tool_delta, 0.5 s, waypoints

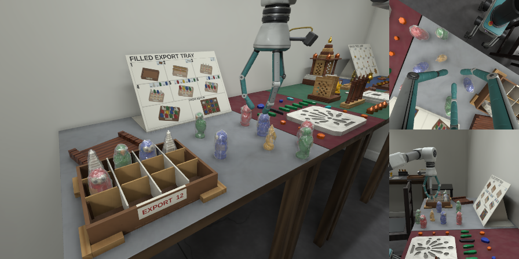R 183 171 525, -1 100 1, -84 -1 -54, 38, tips 0 -25 199, 22 13 200, -22 12 199. Base. Camera 320, 0 41 91, 100 1 0

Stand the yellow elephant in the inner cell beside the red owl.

R501438530501501492501t500500500i500500499m499500500 B500500500
